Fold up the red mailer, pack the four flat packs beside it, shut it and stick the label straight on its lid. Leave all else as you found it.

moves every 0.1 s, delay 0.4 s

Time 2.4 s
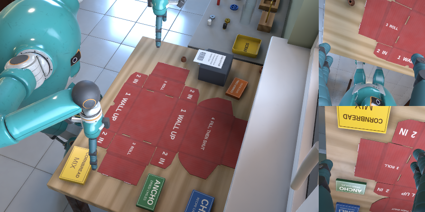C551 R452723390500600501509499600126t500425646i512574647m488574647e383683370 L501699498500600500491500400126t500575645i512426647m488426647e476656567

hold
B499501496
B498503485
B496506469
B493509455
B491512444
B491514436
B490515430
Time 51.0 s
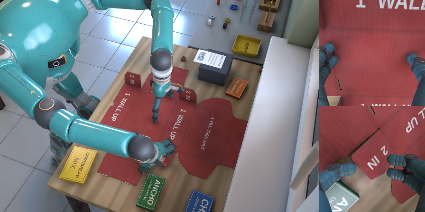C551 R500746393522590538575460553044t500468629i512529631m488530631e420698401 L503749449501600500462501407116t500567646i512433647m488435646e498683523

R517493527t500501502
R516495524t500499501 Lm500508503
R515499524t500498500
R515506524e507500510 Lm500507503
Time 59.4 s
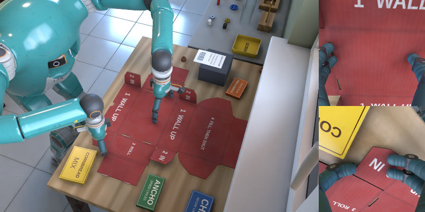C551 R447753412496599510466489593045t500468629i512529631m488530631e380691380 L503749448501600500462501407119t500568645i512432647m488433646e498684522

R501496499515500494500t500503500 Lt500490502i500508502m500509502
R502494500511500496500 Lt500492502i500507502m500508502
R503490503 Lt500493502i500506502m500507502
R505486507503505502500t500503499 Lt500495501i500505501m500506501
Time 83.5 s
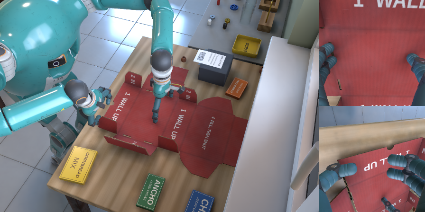C551 R449739438516589542534455583044t500469629i512530630m488530630e373687379 L503749448501600500463500407118t500567645i512432646m488433646e498684522

R526497490
R522501491
R514504494
Rt500497502e502499501
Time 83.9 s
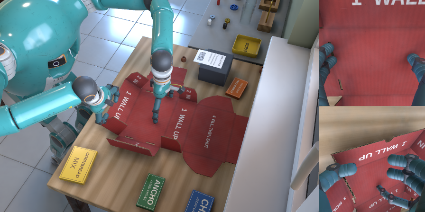C551 R457732435516590541535455583043t500470629i512530630m488530630e379686380 L503750448501600500463501407119t500568645i512432646m488433646e498684522

Rt500496502
hold
R500507499t500495502
R487512504t500495503
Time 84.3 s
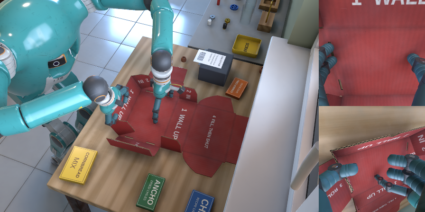C551 R465730432517590541534456583042t500471628i512530630m488530630e385686382 L503750448501600500463501407119t500568645i512432646m488433646e498684522

R474517507
R470513504t500494503
R475505500t500494503
R483496501502503501500t500496502
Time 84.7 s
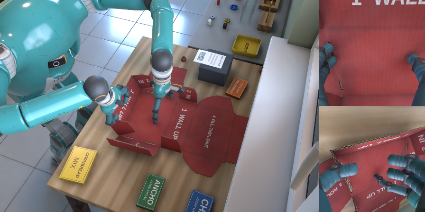C551 R465730432517590540534456583042t500471628i512530630m488530630e385685382 L503750448501600500463501407119t500568645i512432646m488433646e498684522

R490491504500508502500t500501499
R495491505498518505500t500503498
R497494504496528508500e500485504
R500500505496533508500t500502499e505485505
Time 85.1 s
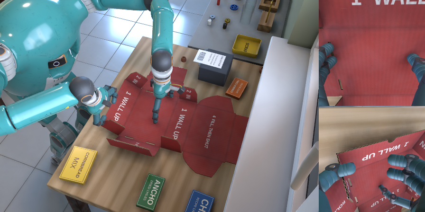C551 R453733434517590541534456583047t500466631i512530630m488530630e375686380 L503750448501600500463500407119t500568645i512432646m488433645e498684522

R504506507496534506500e510488505
R506510506496534504500
R508512504497534503500
R508514503498535502500
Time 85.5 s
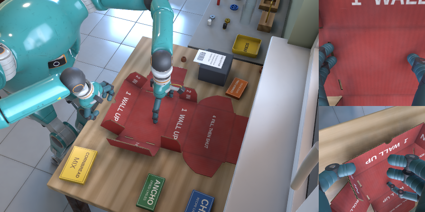C551 R449730436520592532558462572045t500468630i512530630m488530630e372681380 L503750448501600500463500407119t500568645i512432646m488433645e498684522

R507514502498535500500
R504513500498534498500
R503511500499534496500e513494506
R502502499499528496500
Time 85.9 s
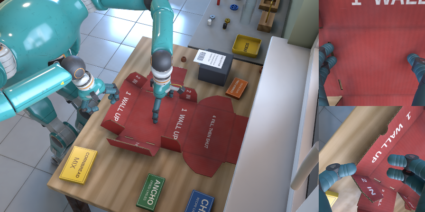C551 R451734438526596514589471536045t500468629i512530630m488530630e377678382 L503750448501600500463500407119t500568645i512432646m488433645e498684522

R502495499500521497500
R502504500500512498500
R502519500
R504530499
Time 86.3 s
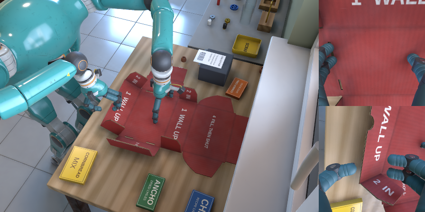C551 R453739438531595496594469488045t500468629i512530630m488530630e384676385 L503750448501600500463500407119t500568645i512432646m488433645e498684522

R506531498
R506521498
R505509498
R504503498
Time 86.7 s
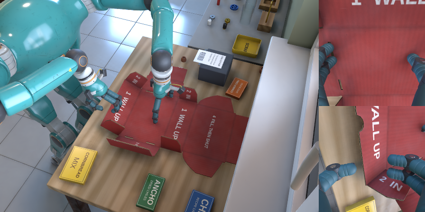C551 R453741437533594489589465470045t500468629i512530630m488530630e388676386 L503750448501600500463500407119t500568645i512432646m488433645e498684522

hold
hold
hold
R508500498e503497502
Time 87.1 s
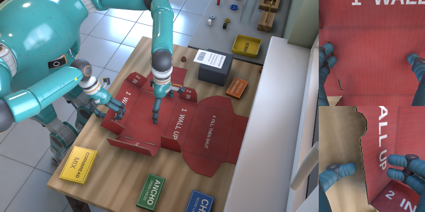C551 R455750437533594489589466471045t500468629i512530630m488530630e390681385 L503750448501600500463500407119t500568645i512432646m488433645e498684522

R515500496e507497504
R517498496
R515494496
R514487496500501501500
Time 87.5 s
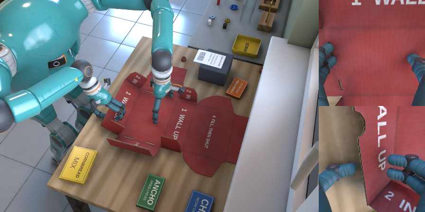C551 R456750437533594489589466471045t500468629i512530630m488530630e390681385 L503750448501600500463500407119t500568645i512432646m488433645e498684522

R514483495501501502500
R517483494502500505500t500501500
R520487493503500510500
R523492492504500513500t500503499
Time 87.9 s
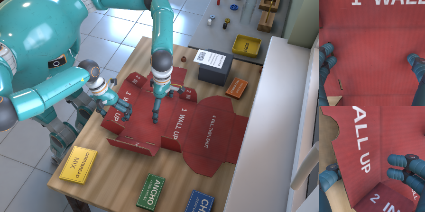C551 R462748435532594489589466470045t500468629i512530630m488530630e393680387 L503750448501600500463500407119t500568645i512432646m488433645e498684522

R524495492504500513500t500505498
R518498493503500509500t500506498
R512500496502500505500t500507498
R506501497t500507498
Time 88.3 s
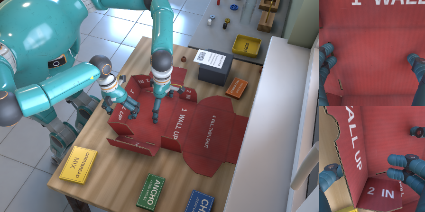C551 R469742433522597492592477469048t500465631i512530630m488530630e397678389 L503750448501600500463500407119t500568645i512432646m488433645e498684522

R504501498
R504501498500500500500t500508497
hold
Rt500506500i500505505m500506505
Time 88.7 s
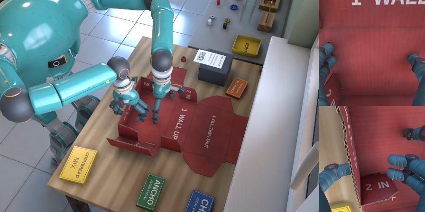C551 R474741431510599496594489468047t500466630i512530630m488530630e405679393 L503750448501600500463500407119t500568645i512432646m488433645e498684522

R504501498501500502500t500501509i500514516m500514516
R505502498501500503500t500490516i500515514m500515514
R505504498501500504500t500492514m500510509
R504505498501500504500t500496507i500505503m500505503
R503504498501500503500
R503504498501500503500t500508498
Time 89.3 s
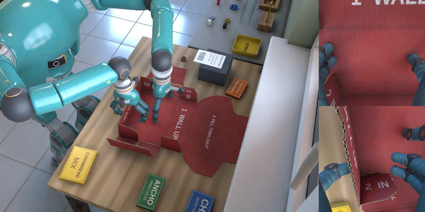C551 R475740431509600497594491468060t500463636i512540642m488540641e405679393 L503750448501600500463500407119t500568645i512432646m488433645e498684522

R504504498501500504500t500508497
R504504498501500504500
R504505498501501504500t500505498
R504507498501501505500
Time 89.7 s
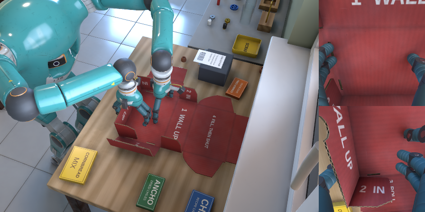C551 R475741430504600499595496469079t500452647i512548647m488548646e408680395 L503750448501600500463501407119t500568645i512432646m488433645e498684522

R504509498502500506500t500504499
R504511498502500506500t500504500e508503506
R504511498502500506500t500504501
R504509498502500505500t500504501
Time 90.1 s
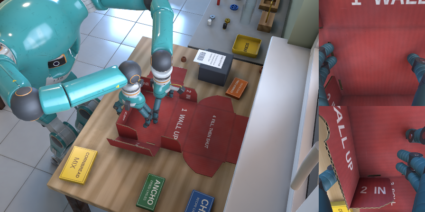C551 R476742430497600501595503468078t500454644i512548647m488548646e410681396 L503750448501600500463500407119t500568645i512432646m488433645e498684522

R503508499501500504500t500504501
Rt500504501
hold
Rt500504501
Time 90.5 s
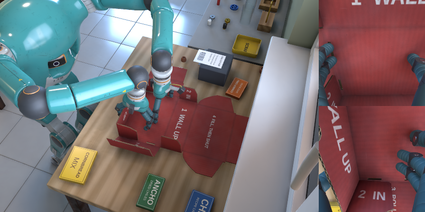C551 R477745430489599504594512468079t500452644i512548647m488548646e414683399 L503750448501600500463501407119t500568645i512432646m488433645e498684522

hold
R502505498
R501508498t500503501
R501510499
R500512499
R500514499
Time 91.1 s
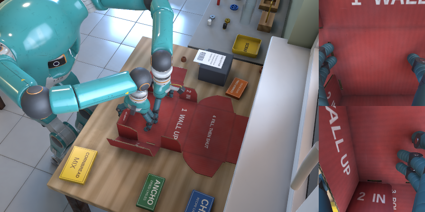C551 R477746430486599505594515469079t500452645i512548647m488548646e415684400 L503750448501600500463501407119t500568645i512432646m488433645e498684522

R499516499
R499517499
R498518499t500503500
R498519499m500501501
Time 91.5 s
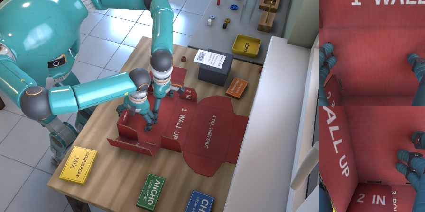C551 R477747430488599504594513468079t500451646i512548646m488548646e415685399 L503750448501600500463501407119t500568645i512432646m488433645e498684522

R498519499
Rt500502500
Rm500501502
Rt500501500
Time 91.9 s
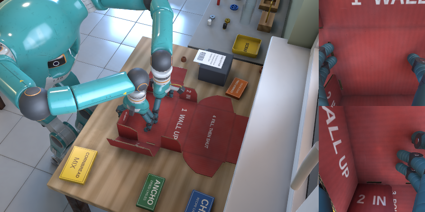C551 R477747430490599504594511468079t500452646i512548646m488548646e414685398 L503750448501600500463501407119t500568645i512432646m488433645e498684522

hold
L502501499500500501500t500494501i500504501m500505502
R498520499t500501500i500501501 L502495501500501501500t500482503i500513503m500514503
Ri500501502 L501488503t500468502i500523503m500523503
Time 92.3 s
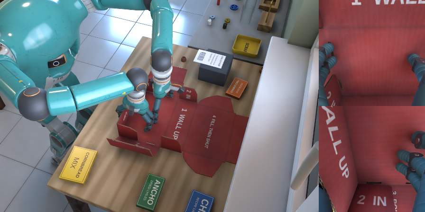C551 R477748430491600504594510468078t500452645i512548646m488548646e414685398 L503750448501600500463501407119t500568645i512432646m488433645e498684522

R497520499 L501479504t500462499i500529502m500529501
Ri500502501m500503502 L503472503498501501500t500512498i500495498m500496498
Ri500503502 L503481502t500516498i500494497m500496498
L502495500t500512498i500500497m500501494
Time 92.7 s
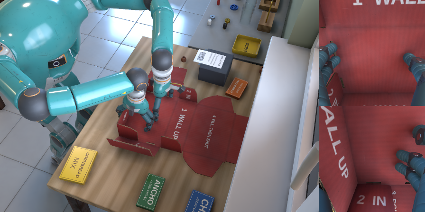C551 R477748430491600503594509468079t500451645i512547646m488547646e414685398 L503748449501600501463501407099t500557647i512440648m488442648e498683522

Rt500501501i500503501m500504502 Lt500495498i500507499m500507496
Lt500489495i500509496m500505497
Ri500504501 Lt500488499i500507500m500509498
Lt500502501i500502498m500501499
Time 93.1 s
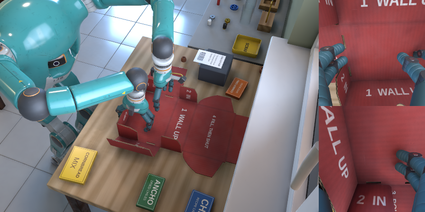C551 R477747430492600503594509468079t500451645i512547647m488547647e413684398 L503739451500600498462499408087t500553647i512448648m488451647e498679525

Rm500505501 Lt500498498i500501499
Rt500502500 L503495500496503500500t500500497i500500497
L505483503488509501500
Ri500505500 L509474505481515500500
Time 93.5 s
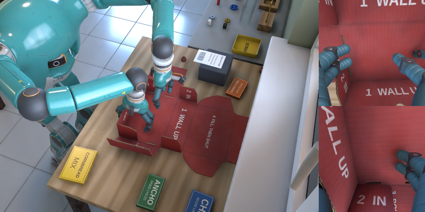C551 R477747430492600503594509468079t500450646i512547647m488547647e413684398 L503739450500600498462499408064t500541644i512458645m488462643e498679525

L512472507475520499500
Rm500506501 L517475507472521497500
L524481507471521495500
L529488505471520493500
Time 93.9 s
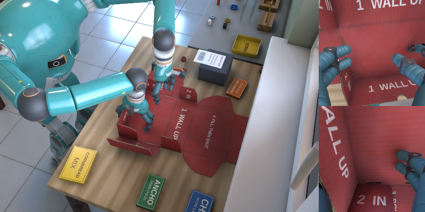C551 R477747430492600503594509468079t500451646i512547647m488547647e413684398 L504733451499599486453487413066t500542642i512459643m488460643e500678531

L532494505471518491500
L534500503470517488500
L535505500470515486500
L530512495470513485500
